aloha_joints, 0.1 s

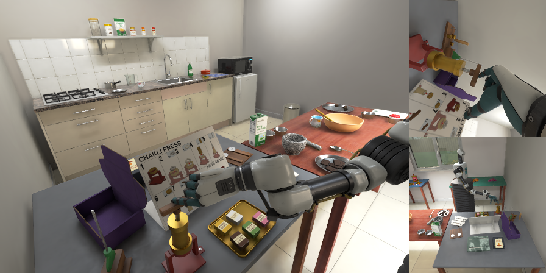R joints 29 9 60 -47 -29 -14, 656 -419 244, 35 -85 -41, 93 36 5, 66, tips 15 -9 124, 18 101 125, 6 44 74, -10 40 66, -22 39 59. Torso joints 455. Base. Camera 770 -4 594, -33 -85 -41, -93 38 -5
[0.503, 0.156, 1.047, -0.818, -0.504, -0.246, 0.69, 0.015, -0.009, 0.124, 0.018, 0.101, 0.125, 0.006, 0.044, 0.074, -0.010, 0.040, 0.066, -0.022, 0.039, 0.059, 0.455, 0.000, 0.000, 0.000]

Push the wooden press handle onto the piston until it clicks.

[0.516, 0.142, 1.089, -0.729, -0.577, -0.374, 0.62, 0.015, -0.008, 0.124, 0.027, 0.088, 0.128, 0.006, 0.044, 0.074, -0.010, 0.040, 0.066, -0.021, 0.039, 0.058, 0.455, 0.000, 0.000, 0.000]
